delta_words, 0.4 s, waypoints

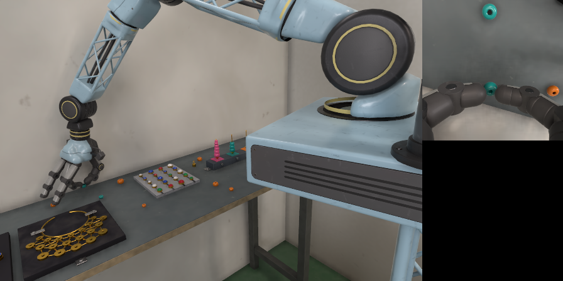R -473 420 876, -18 98 3, -50 -6 -86, 9, tips 0 -19 158, 30 115 165, 0 13 160, -30 115 165. Base. Camera 457, -2 31 95, 100 7 0

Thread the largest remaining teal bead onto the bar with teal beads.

R right 98 up 31 away 39 ccw 6 close 9t500504498i500489508m500493497r500487508 B500500500
